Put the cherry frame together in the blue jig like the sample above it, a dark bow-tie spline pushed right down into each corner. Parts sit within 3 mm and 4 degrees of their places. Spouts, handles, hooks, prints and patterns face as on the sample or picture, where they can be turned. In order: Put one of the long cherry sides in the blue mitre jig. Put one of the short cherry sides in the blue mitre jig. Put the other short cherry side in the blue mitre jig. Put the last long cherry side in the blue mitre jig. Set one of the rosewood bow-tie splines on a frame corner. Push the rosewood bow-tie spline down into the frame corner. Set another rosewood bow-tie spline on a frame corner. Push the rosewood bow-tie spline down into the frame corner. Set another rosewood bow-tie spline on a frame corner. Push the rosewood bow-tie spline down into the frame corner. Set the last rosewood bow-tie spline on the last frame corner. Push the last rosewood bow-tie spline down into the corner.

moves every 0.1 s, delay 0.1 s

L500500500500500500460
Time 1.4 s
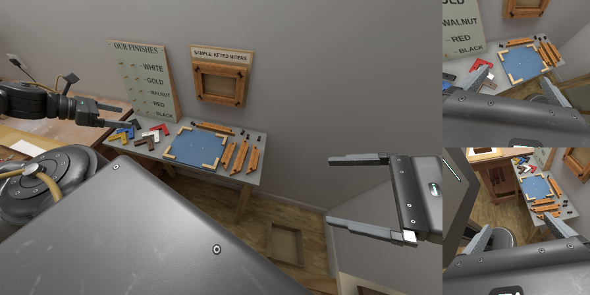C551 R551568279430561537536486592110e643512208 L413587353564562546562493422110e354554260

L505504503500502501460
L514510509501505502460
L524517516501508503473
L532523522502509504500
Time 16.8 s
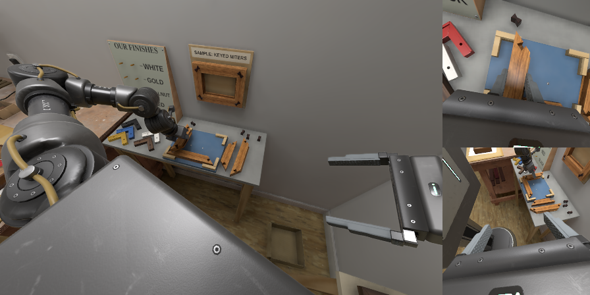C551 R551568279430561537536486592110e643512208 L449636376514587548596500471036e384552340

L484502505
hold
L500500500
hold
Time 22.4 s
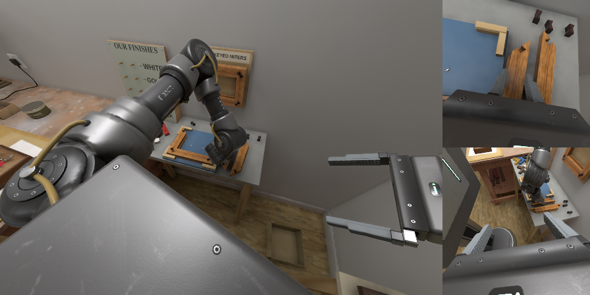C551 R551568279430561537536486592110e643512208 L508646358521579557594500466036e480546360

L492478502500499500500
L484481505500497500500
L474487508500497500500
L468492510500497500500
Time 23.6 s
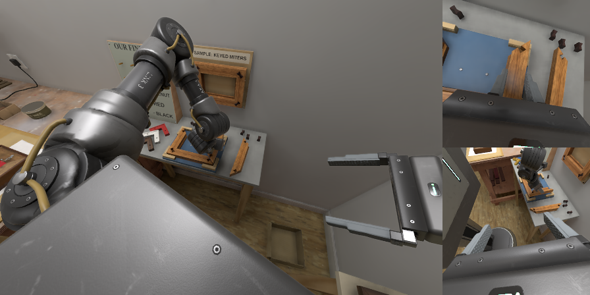C551 R551568279430561537536486592110e643512208 L492636363517579558596500472036e464536363

L499506500
L500511500
L500512500
L500510501
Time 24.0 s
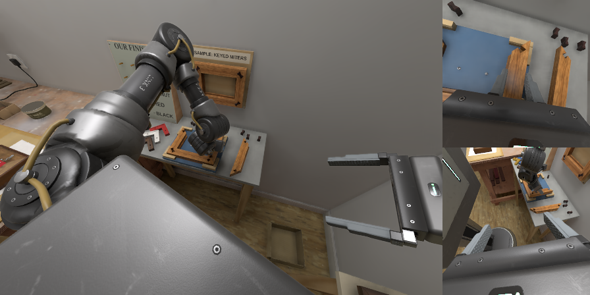C551 R551568279430561537536486592110e643512208 L492639363517579558596500472036e464539363

L499508500
L499507500e493513503
L500506500e492514502
L500505500e494512502
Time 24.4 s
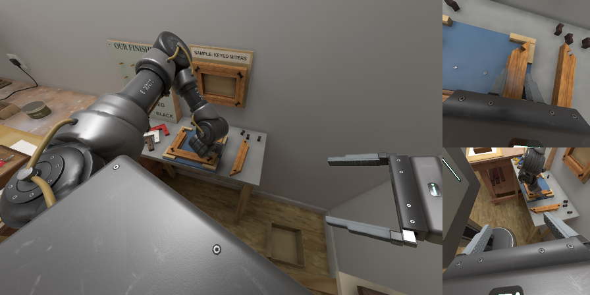C551 R551568279430561537536486592110e643512208 L492643363517579558596500472036e462543364

Le497506501
L500501500
hold
L500500500500500500500
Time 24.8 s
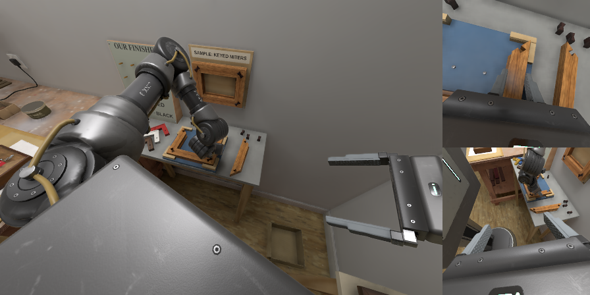C551 R551568279430561537536486592110e643512208 L492644363517579559596500472036e460546365

L500500500500500500515
hold
hold
hold
L500499500
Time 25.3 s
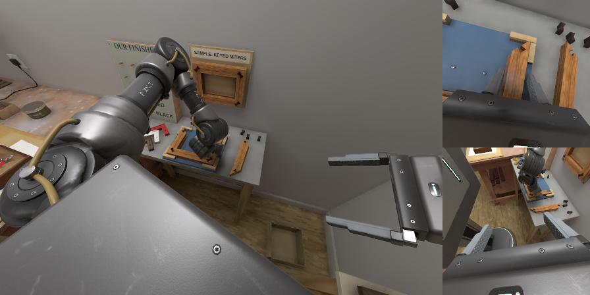C551 R551568279430561537536486592110e643512208 L492644363517579559596500472051e460546364

L500491500
L502484499500500500505
L510485495500501500500
L521490489500502500500
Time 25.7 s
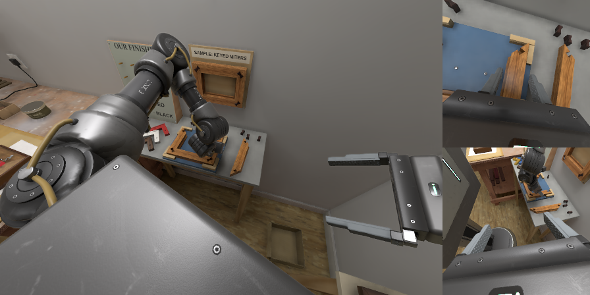C551 R551568279430561537536486592110e643512208 L492640363517579559596500472056e461543364

L533495484501502500500e561486483
L541498481501502500500e572485475
L545499479501502500500e566491472
L544502478500502500500e552498474
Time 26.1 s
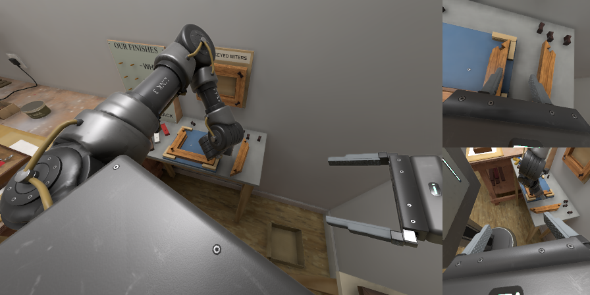C551 R551568279430561537536486592110e643512208 L505638357519579559595500469056e483538358

L535505482500502500500
L526507487500502500500e529504482
L514506493e517502489
L505502498500501500500
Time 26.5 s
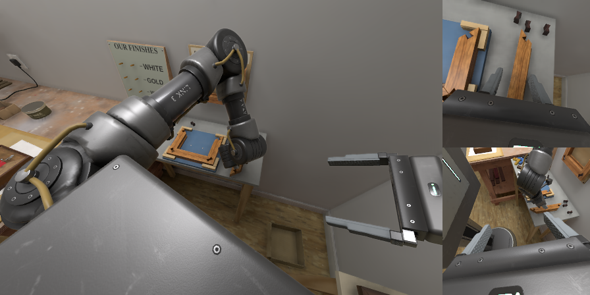C551 R551568279430561537536486592110e643512208 L520640350521578558594500466056e501538349

L500500500
hold
hold
hold
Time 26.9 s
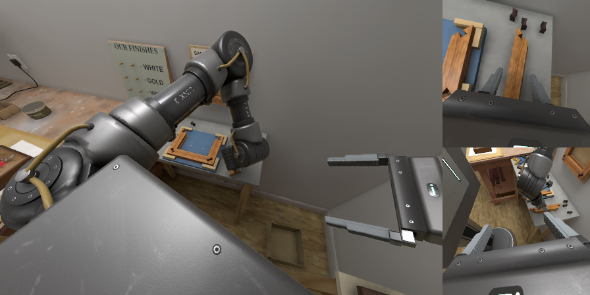C551 R551569279430561537536486592110e643512208 L521640349521578558594500465056e502539348

L503510508
L505519515
L505520515
L503514511
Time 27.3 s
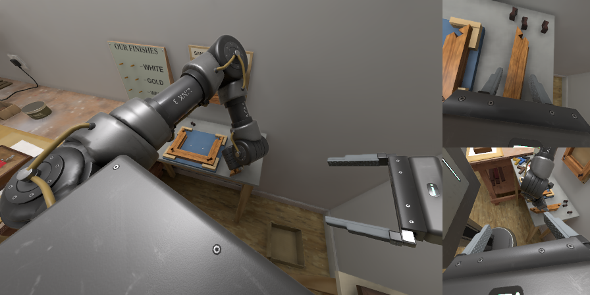C551 R551569279430561537536486592110e643512209 L522644353521578558594500466056e498542351

L501507505
hold
L501499499
L500499500500500500460
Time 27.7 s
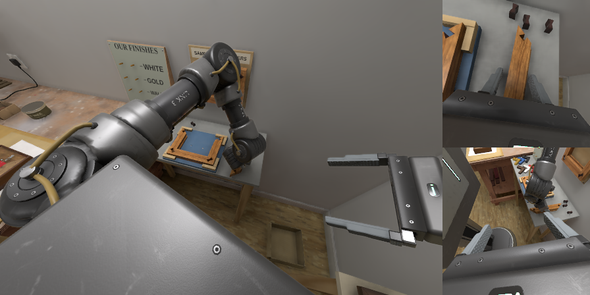C551 R551568279430561537536486592110e643512208 L523648355521579558594500465056e496546352

L500500500500500500460
L500500500500500500460
L500500500500500500460
L500500500500500500464
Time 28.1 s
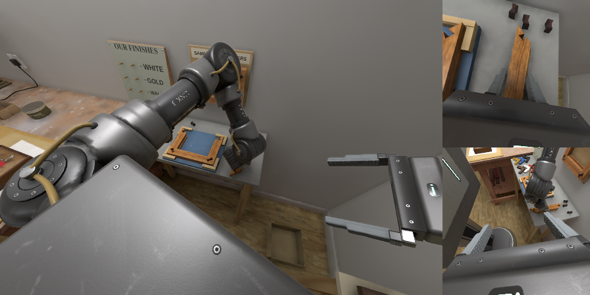C551 R551569279430561537536486592110e643512208 L523648355521579558594500465036e496546352

hold
L500498500
L500489500
L499479500500501500500
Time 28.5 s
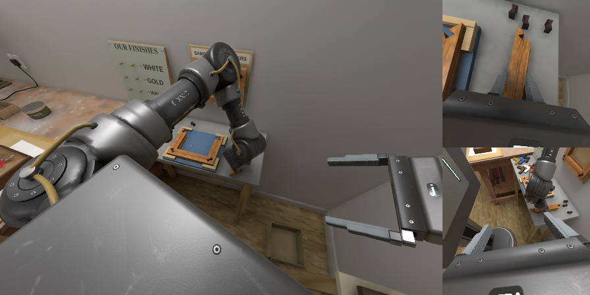C551 R551569279430561537536486592110e643512208 L523648355521579558594500465036e496545352

L494476503500506500500e476483511
L489479506500512500500e451492523
L483486510500516499500e420508532
L478491514500518499500e398518531
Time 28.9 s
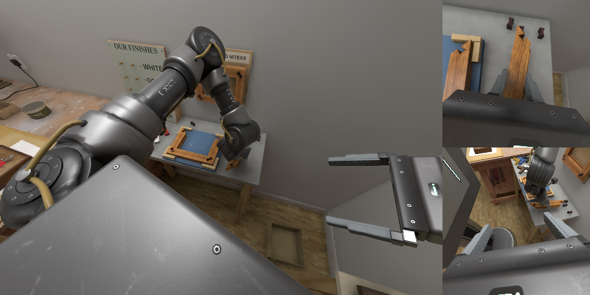C551 R551568279430561537536486592110e642512209 L520638357528579555589501454036e485539357

L476496516500518499500e388521520
L477497515500519500500
L478497513500519500500
L478498513500519499500
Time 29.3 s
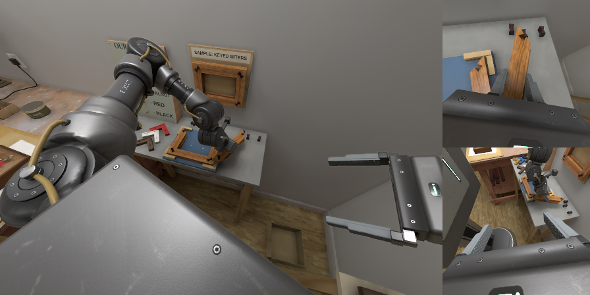C551 R551568279430561537536486592110e643512208 L511637363541579546574501433036e444546365

L477499515500520499500
L477499516500520499500
L477499516500520499500
L477499515500520499500
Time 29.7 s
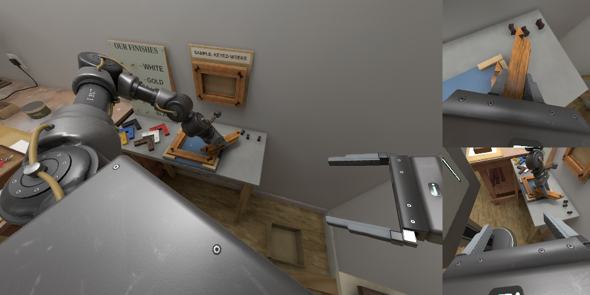C551 R551568279430561537536486592110e643512208 L502636369553579532552500415036e411552358

L477500514500520499500
L477500514500520500500
L477500515500519500500
L477500515500519500500
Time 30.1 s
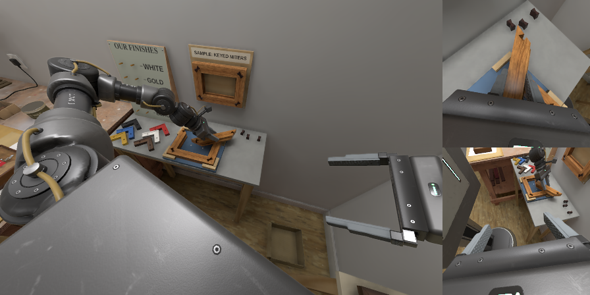C551 R551568279430561537536486592110e643512208 L492636375560578516526500403036e397553350

L477500515500519500500e495494497
L478500514500520500500
L478500514500520500500
L477501514500519501500e506501505
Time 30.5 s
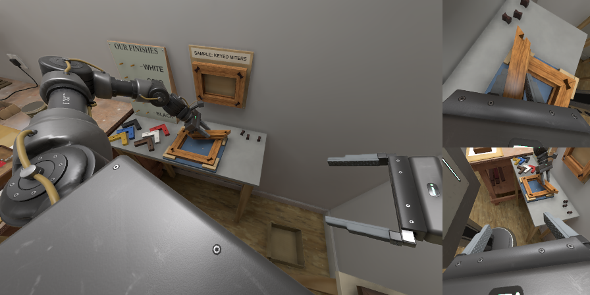C551 R551569279430561537536486592110e643512208 L482636382563578498497500400036e394551349

L481502513500518501500
L485503509500516500500
L492502505500510500500
hold
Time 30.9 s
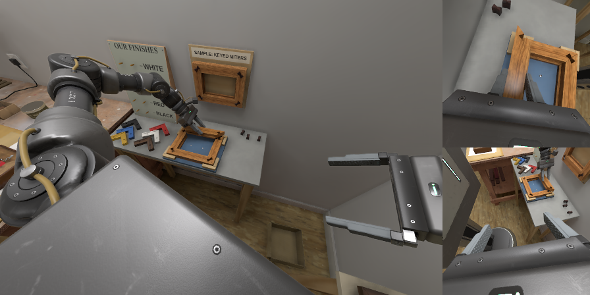C551 R551568279430561537536486592110e643512208 L474637386560578483473500404036e398551351

hold
L500499500
hold
L500504500
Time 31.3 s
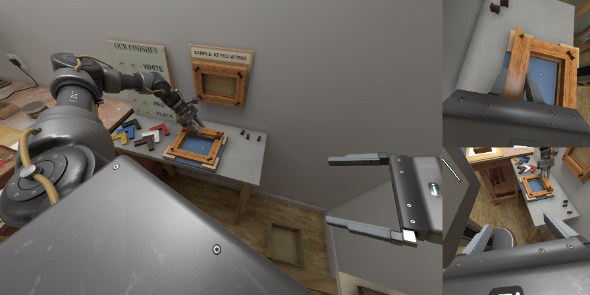C551 R551568279430561537536486592110e643512208 L474637387560578482472500404036e400550352

L500510500501500500500
L500512499
L500510498
L500508498
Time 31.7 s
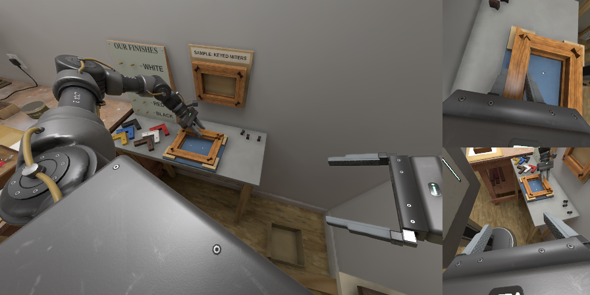C551 R551568279430561537536486592110e643512208 L474641386560578483472500404036e400552352

L500507499
L500506500
L500505500
L500503500
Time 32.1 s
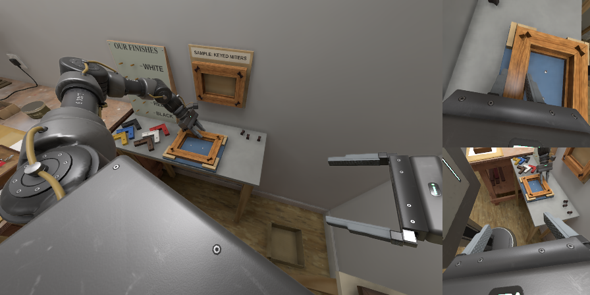C551 R551568279430561537536486592110e643512208 L474644386560578483472500404036e401553353

hold
hold
L500500499500500500515
hold
hold
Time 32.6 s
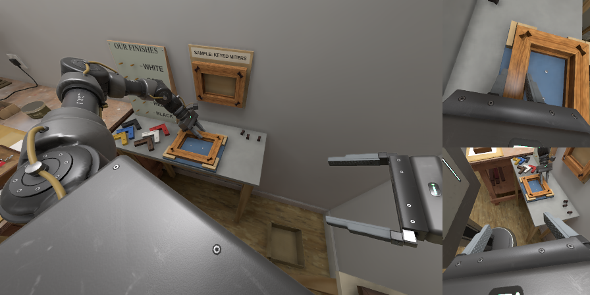C551 R551568279430561537536486592110e643512208 L474645386560578483472500404036e401554353

hold
L500500500
hold
L500497500
L500489500
L503483500500498500480
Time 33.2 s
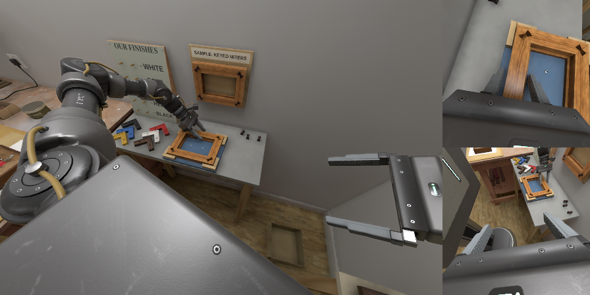C551 R551568279430561537536486592110e643512208 L474644386560578483472500404051e401554353

L510484498500493500500
L518488498500487499500
L527493497500483499500
L532496496499481499500
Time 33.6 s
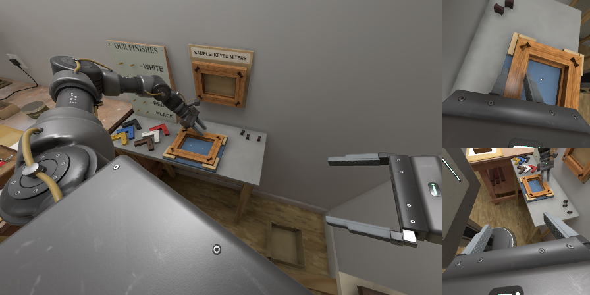C551 R551568279430561537536486592110e643512208 L478638386562578489481501402031e398552351

L535498496500481499500
L534499496500481499500
L535499496500481499500
L535499496500481499500e518502510
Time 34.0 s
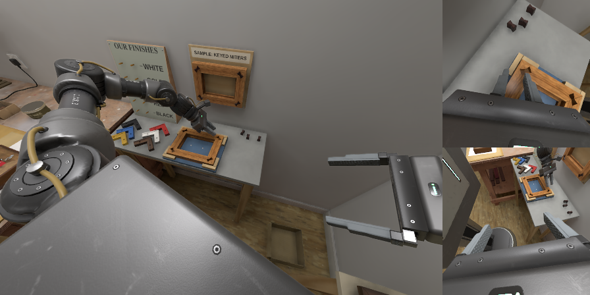C551 R551568279430561537536486592110e643512208 L492637384563577506509500400031e400554352

L535499496501481499500e523502512
L534500496501481499500e528503513
L534500496501481499500e532503514
L535499496501480499500
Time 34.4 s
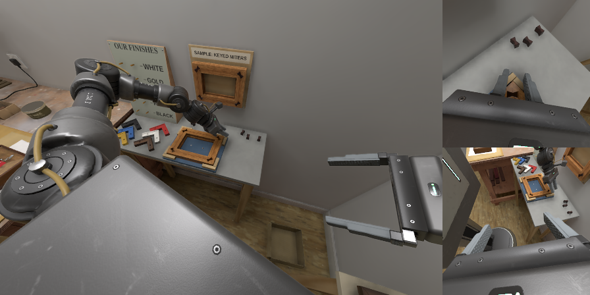C551 R551568279430561537536486592110e643512208 L507637383560577523536500407031e410556357

L535499496501480499500
L534500496500481499500
L534501496500481499500
L534501497501481500500
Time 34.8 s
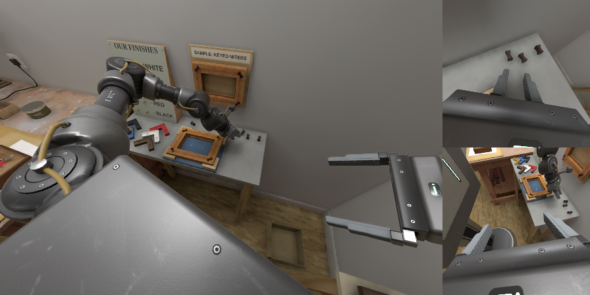C551 R551568279430561537536486592110e643512208 L521637381552576540561500421031e428557363

L534501496501481500500
L535501496501481499500
L535503496501480499500e573503493
L532506497501481500500e571505487
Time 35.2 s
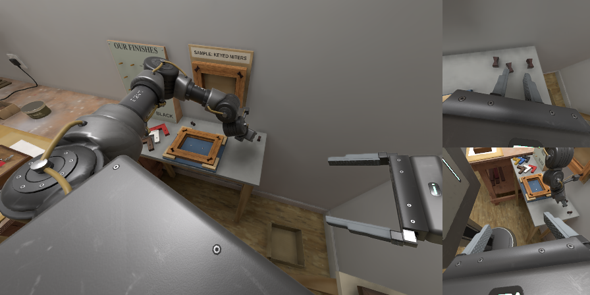C551 R551568279430561537536486592110e643512208 L536637380540574553580500440031e454558365

L526509497501483500500
L517510497500486500500
L507506499
hold
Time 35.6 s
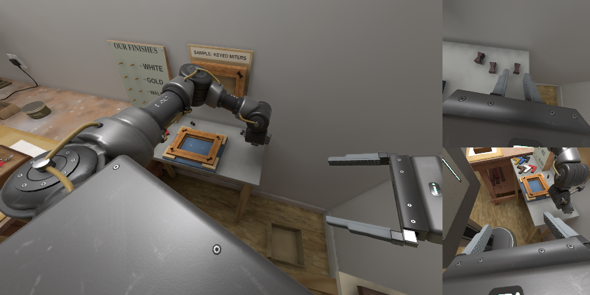C551 R551568279430561537536486592110e642512208 L547640378526574562592500461031e478561360

hold
hold
L503510508
L507519516500501500500
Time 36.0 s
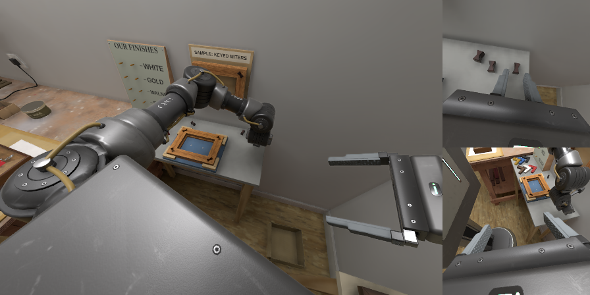C551 R551568279430561537536486592110e643512208 L548641378525574563593500463031e480562359

L506520517
L504515513500501500500
L502507506
hold
